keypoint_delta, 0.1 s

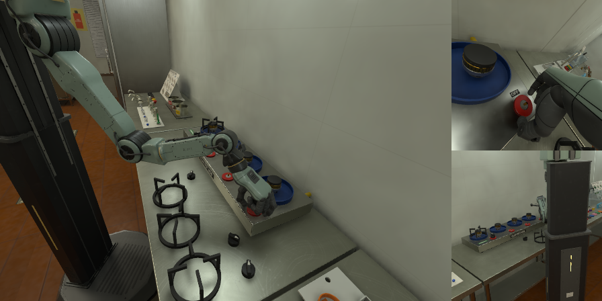R 124 515 518, 0 100 -1, 82 0 -57, 38, tips 18 17 139, 20 96 141, 8 53 87, -13 49 78. Base. Camera 603, 2 48 88, 100 -4 0

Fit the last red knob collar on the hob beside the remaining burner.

R497486487497500503505500498t501499500i500500501m500500501r500499502 B500500500
